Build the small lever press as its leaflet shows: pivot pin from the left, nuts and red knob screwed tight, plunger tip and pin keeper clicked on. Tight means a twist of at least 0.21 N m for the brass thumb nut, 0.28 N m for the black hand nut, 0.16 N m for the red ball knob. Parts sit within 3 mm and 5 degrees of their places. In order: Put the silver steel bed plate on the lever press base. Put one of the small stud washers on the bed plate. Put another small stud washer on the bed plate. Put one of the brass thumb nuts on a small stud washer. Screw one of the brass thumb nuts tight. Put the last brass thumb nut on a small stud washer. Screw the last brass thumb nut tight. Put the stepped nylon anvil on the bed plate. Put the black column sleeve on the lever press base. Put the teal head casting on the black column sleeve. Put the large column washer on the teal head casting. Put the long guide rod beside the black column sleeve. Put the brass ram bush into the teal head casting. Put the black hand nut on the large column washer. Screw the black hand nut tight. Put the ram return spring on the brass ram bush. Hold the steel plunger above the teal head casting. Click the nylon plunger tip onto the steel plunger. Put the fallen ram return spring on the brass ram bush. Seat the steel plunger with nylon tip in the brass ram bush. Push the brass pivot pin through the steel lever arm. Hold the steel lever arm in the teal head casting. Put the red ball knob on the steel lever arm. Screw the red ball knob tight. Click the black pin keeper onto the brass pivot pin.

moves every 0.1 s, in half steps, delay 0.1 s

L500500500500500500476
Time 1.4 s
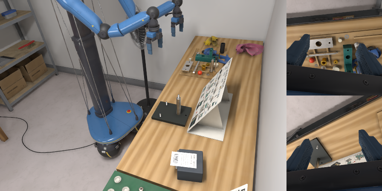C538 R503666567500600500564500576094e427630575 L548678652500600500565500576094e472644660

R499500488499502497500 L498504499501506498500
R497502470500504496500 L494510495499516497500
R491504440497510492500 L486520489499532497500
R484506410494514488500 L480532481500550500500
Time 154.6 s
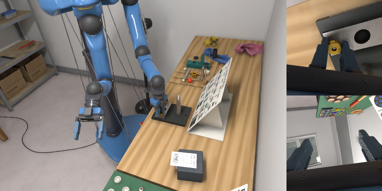C538 R426674398494542410600500494094e425688521 L503730487501600500584500555027e482667564

L497500501502606501500
L497502501503606499500
L499502502500608500500
L499502502500606500500
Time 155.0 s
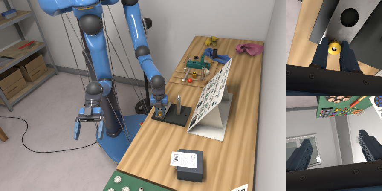C538 R426675398494542410600500494094e425688521 L503730487500600499597499477027e482668564

L499502502502606501500
L499502502503606499500
L499502502503596499500
L499502502502556501500
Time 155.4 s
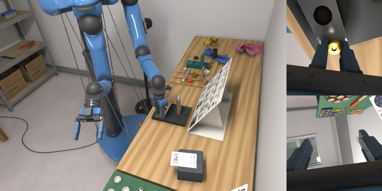C538 R426675398494542410600500494094e425688521 L503730487500600499550499413027e483668564

L499500502502518501500
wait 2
L499500502502500501510
L499500502502500501509
hold
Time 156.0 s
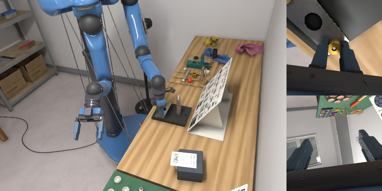C538 R426675398494542410600500494094e425688521 L503730487500600499526499404027e483667564

hold
L500500500500500500500
hold
L500498500500490500500
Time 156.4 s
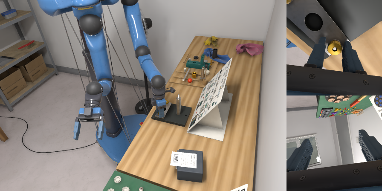C538 R426675398494542410600500494094e425688521 L503730487500600500526500404036e483667564

L500498500500450500500
L499498502500412500500
L499498502499398497500
L497498501499394497500
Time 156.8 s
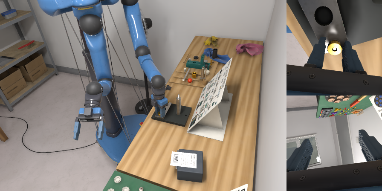C538 R426675398494542410600500494094e425688521 L503730487500600500566500425036e483667564

L497500501500394500500
L499500502500394500500
L500498500498394499500
L498498499498394499500
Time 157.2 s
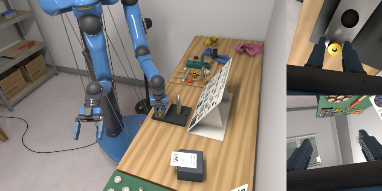C538 R426675398494542410600500494094e425688521 L503730487501600500600499497036e482668564

L498500499500394500500
L500500500500394500500
L500500500498394499500
L500500500498394499500
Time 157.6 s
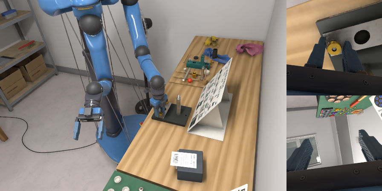C538 R426675398494542410600500494094e425688521 L503730487501600501570499571036e482667564

L501500498500396500500
L501500498500396500500
L501500498498394499500
L500500500499394497500
